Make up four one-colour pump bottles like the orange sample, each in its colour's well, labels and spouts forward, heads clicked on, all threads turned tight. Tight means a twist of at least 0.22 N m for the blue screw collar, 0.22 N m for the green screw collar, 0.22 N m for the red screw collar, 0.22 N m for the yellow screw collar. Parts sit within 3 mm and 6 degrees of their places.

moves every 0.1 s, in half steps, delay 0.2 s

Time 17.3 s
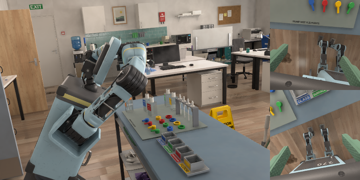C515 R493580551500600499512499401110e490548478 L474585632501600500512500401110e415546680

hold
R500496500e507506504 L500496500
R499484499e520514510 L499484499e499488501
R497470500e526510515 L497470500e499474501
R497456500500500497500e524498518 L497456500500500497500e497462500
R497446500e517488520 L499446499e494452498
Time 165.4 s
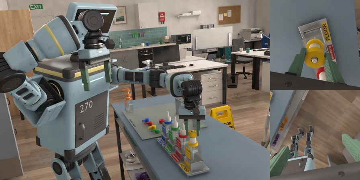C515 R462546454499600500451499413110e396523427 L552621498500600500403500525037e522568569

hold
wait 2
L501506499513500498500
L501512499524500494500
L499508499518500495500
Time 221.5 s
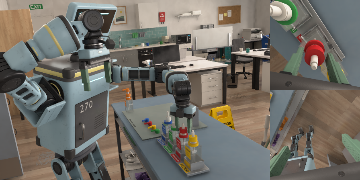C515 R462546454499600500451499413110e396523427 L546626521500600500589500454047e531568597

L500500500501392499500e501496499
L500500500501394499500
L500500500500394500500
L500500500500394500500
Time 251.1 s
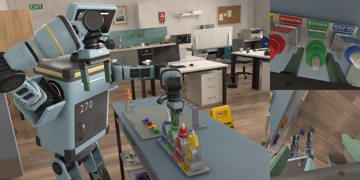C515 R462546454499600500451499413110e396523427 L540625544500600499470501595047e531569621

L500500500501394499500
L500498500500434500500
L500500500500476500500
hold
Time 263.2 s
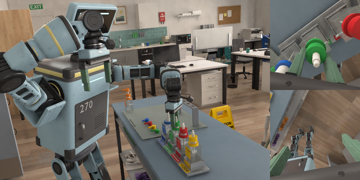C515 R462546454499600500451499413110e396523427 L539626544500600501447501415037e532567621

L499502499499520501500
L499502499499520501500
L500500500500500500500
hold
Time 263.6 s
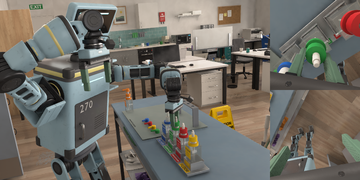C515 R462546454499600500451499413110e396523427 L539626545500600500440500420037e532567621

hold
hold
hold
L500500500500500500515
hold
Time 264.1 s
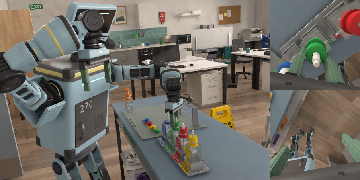C515 R462546454499600500451499413110e396523427 L539626545500600500440500420037e532568621

hold
hold
hold
L500492500
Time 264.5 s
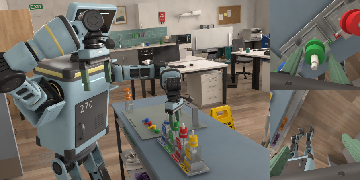C515 R462546454499600500451499413110e396523427 L539626545500600500440500420052e532568621

L500480500
L501458499
L501432501
L508432521500492500500
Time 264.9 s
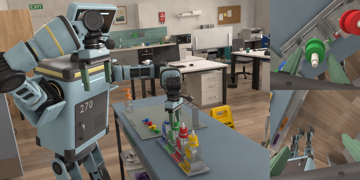C515 R462546454499600500451499413110e396523427 L539624545500600500440500420052e532567621

L519456554500478500500
L526492579500468500500
L530524590500466500500
L527544593501466501500
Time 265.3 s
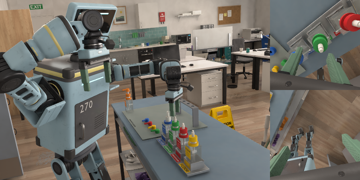C515 R461546453499600500451499413110e396523427 L541612550500600500446500416052e531562626

L520548592500466500500e468512579
L509550593500464500500
L499548592500464500500
L487552593500466500500
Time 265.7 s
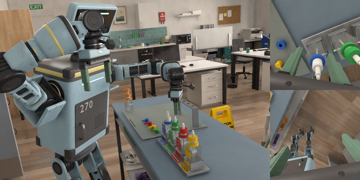C515 R462546454499600500451499413110e396523427 L547619570500600500470500405052e525565644

L479550591500466500500
L474556587500464500500
L475564579500464500500
L478572564500466500500
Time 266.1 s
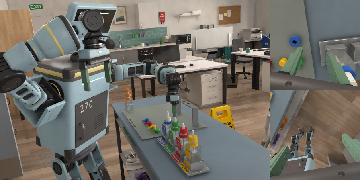C515 R462546454499600500451499413110e396523427 L544632593500600500500500400052e511568664

L486576543500470500500
L492566525501478501500
L496546510501486501500
L499524501
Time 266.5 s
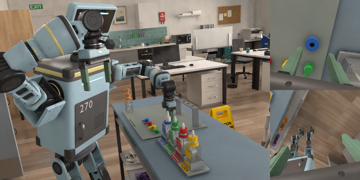C515 R461546454499600500451499413110e396523427 L540646604500600499522499402052e506570670

hold
hold
hold
hold
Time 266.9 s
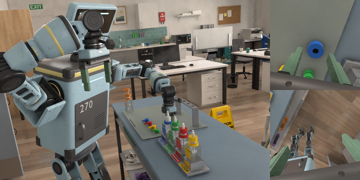C515 R462546454499600500451499413110e396523427 L540652606500600500528500404052e506571670

L501516499
L503532497499500499500
L501540499
L500536500
L501522501
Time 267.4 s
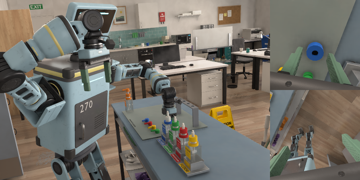C515 R462546454499600500451499413110e396523427 L540656605500600500528500404052e507572669

hold
hold
hold
hold
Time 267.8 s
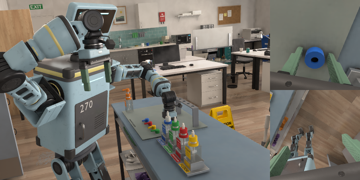C515 R462546454499600500451499413110e396523427 L540661605500600499528499404052e508574668

L500500500500500500460
L500500500500500500460
L500500500500500500460
L500500500500500500490
L500492500500500500490
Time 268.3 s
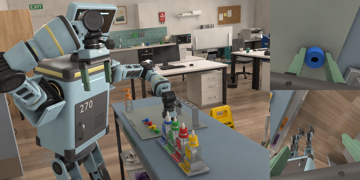C515 R462546454499600500451499413110e396523427 L540661605500600499528499404038e508574668

L499482499500500500490
L499468499500482500500
L500454500500454500500
L501444499500430500500
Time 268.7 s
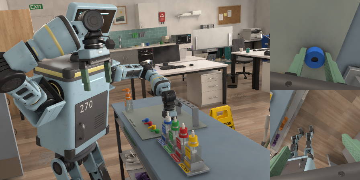C515 R462546454499600500451499413110e396523427 L540659605500600499528499404037e507573668

L501436496500414500500
L500434494501406501500
L498434493501404501500e498480506
L496434489500404500500
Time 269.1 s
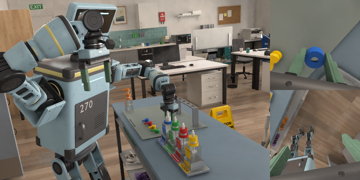C515 R462546454499600500451499413110e396523427 L540647605501600499569499428037e505570671

L496434486500404500500
L495434482501404501500
L496438475501404501500
L495444466501406499500
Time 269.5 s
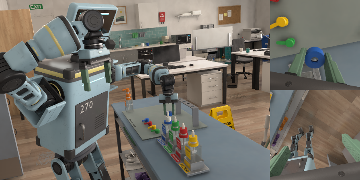C515 R462546454499600500451499413110e396523427 L540632603501600499600499492037e505567671

L490452457501406499500
L488460450501404501500
L487468443501404501500e537488458
L486474440500404500500
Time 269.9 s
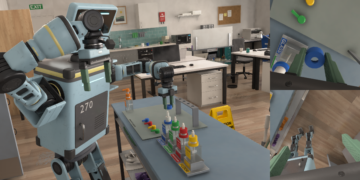C515 R462546454499600500451499413110e396523427 L538620596501600500580499560037e509566667

L486474440499404499500
L485478439500404500500
L486474437500404500500
L486478437500404500500e533484444
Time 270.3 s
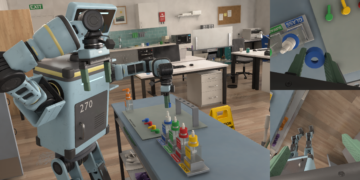C515 R462546454499600500451499413110e396523427 L535613583501600500520500598037e517564658

L485482439500404500500
L487494443500408500500
L490510451500416500500
L492524466500434500500
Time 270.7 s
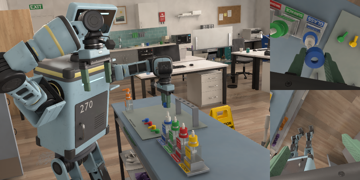C515 R462546454499600500451499413110e396523427 L532609569500600500451500587037e524561645

L495526485500462500500
L498518496500482500500
hold
L500502500
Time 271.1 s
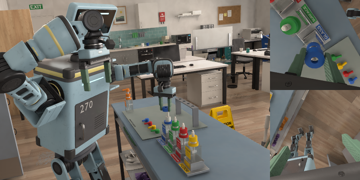C515 R462546454499600500451499413110e396523427 L530612561500600500416500554037e527563638

hold
hold
hold
L507500514
L514502526
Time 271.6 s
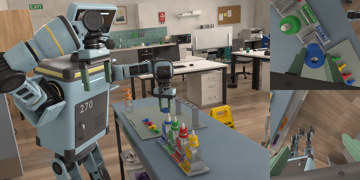C515 R462546454499600500451499413110e396523427 L530613561500600500415500552037e527563638

L514510526
L511518518
L505524510
L501526501
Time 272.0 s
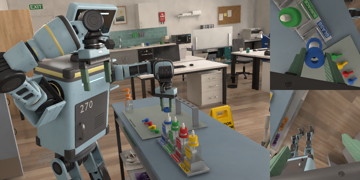C515 R462546454499600500451499413110e396523427 L532615566500600500415500552037e526564642

L500522500
L500516500e500498500
L500512500
L499510499
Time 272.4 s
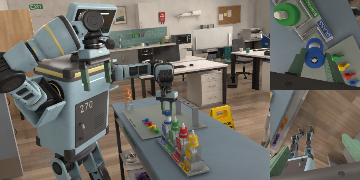C515 R462546454499600500451499413110e396523427 L533620567500600501415500552037e525566643

hold
L500502500
hold
hold
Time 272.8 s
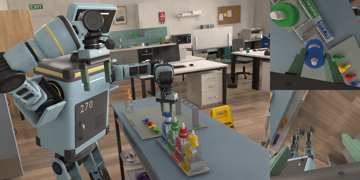C515 R462546454499600500451499413110e396523427 L533622566500600500415500552037e525566643

hold
L501506499511500494500
L501512499522500487500
L501508499516500490500
L503504503504500498500
L502502504489500506500
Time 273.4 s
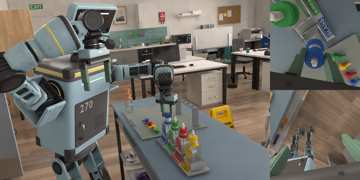C515 R462546454499600500451499413110e396523427 L533623566505599510415499552037e528566637

L500502503479498511500
L499504501484500510500
L499508499
L500508497499500501500
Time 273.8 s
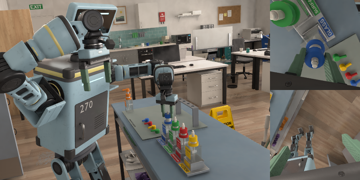C515 R461546454499600500451499413110e396523427 L533623567501600502414500551037e525567643

hold
hold
hold
hold
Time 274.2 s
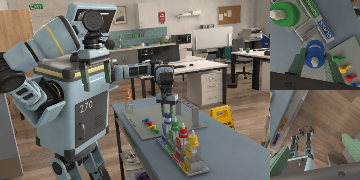C515 R461546454499600500451499413110e396523427 L533623566500600501414499552037e525567643

hold
L499502501
L499496501
L500492500
L500490500
hold
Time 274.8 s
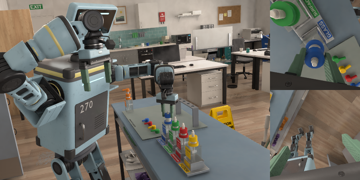C515 R462546454499600500451499413110e396523427 L533623567499600500414499552037e525567643

hold
hold
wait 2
L498506496512500492500
L500510494523500486500
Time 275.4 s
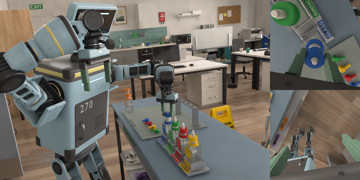C515 R462546454499600500451499413110e396523427 L533622567499600500414499552037e525566643

L500508497516500490500
L503504503
L502502504489500506500
L500504503478500513500
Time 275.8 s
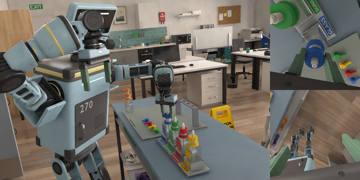C515 R462546453499600500451499413110e396523427 L533623566506599511414499552037e528566637

L500504500484500510500
L499506499
L499508499
hold
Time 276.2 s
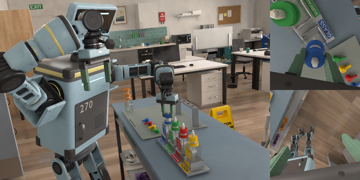C515 R461546454499600500451499413110e396523427 L533623566500600501414500552037e526567643

hold
hold
hold
L500502500
L500496500
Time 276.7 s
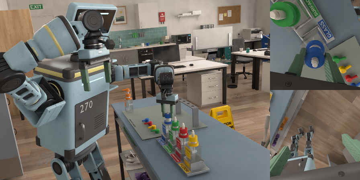C515 R461546454499600500451499413110e396523427 L533623566500600501414500552037e526567643

L500492500
L500490500
L499494499
hold
L500500500
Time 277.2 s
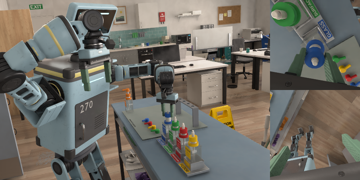C515 R462546454499600500451499413110e396523427 L533622566500600501414500552037e526567643

hold
hold
hold
L499506499511500494500
L499512499519500487500
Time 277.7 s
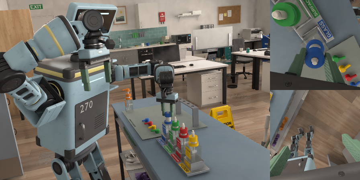C515 R462546454499600500451499413110e396523427 L533622566500600501414499552037e526567643

L500508500515500489500e511492472
L503504503505500497500
L502502504489500506500
L500504503480500514500
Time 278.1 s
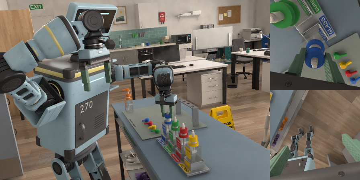C515 R462546453499600500451499413110e396523427 L533623566506599510414500552037e527566638

L500504500484500510500
L499508499
L499508499
hold
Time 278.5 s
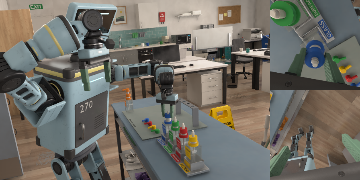C515 R461546454499600500451499413110e396523427 L533623567500600500414500552037e525567643

hold
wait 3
L500502500
L500496500
L500492500
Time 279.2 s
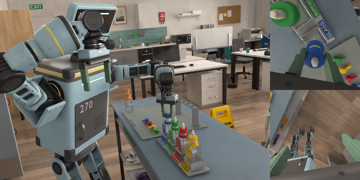C515 R461546454499600500451499413110e396523427 L533623566500600500414500552037e525567643

L500490500
hold
hold
L500500500
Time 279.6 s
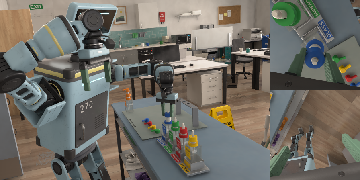C515 R461546454499600500451499413110e396523427 L533622566500600500414500552037e525566643

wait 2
L499506499511500494500
L498512496522500487500
L500510497516500490500
L503504503504500498500
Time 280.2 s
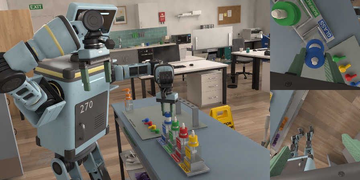C515 R462546454499600500451499413110e396523427 L533622567502600503414500551037e526566642

L502502504489500506500
L500502503479500511500
L499504501484500510500
L499508499
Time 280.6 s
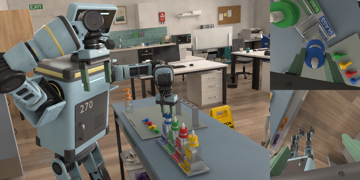C515 R462546454499600500451499413110e396523427 L533623566504600507414500551037e527566640

hold
hold
hold
hold
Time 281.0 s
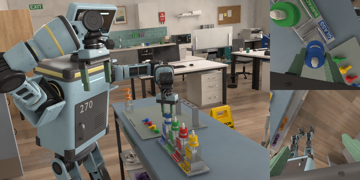C515 R461546454499600500451499413110e396523427 L533623566500600500414500552037e525567643

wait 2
L499502501
L499496501
L500492500
L500490500
hold
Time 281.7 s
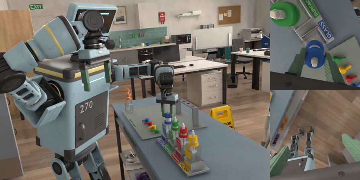C515 R462546454499600500451499413110e396523427 L533623566500600500414500552037e525567643

hold
hold
hold
hold
L500504497512500492500
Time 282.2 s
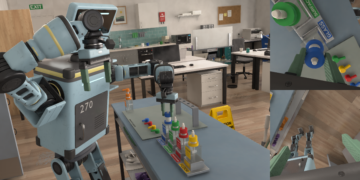C515 R462546454499600500451499413110e396523427 L533622567500600500414500552037e525567643

L500508497522500487500
L501506499516500490500
L503504503504500498500
L502502504489500506500
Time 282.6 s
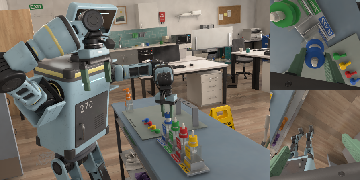C515 R462546454499600500451499413110e396523427 L533623566505599510414500552037e527566639

L500502503479500511500
L500504500484500510500e487498526
L499506499
hold
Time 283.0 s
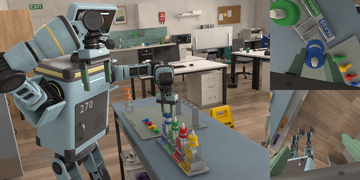C515 R462546454499600500451499413110e396523427 L533623567501600501414500551037e526567642

hold
hold
hold
hold
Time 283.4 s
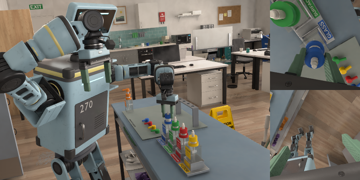C515 R462546454499600500451499413110e396523427 L533624566500600500414500551037e525567643

hold
L500500500500546500505
L500502500500592500500
L500502500499608499500
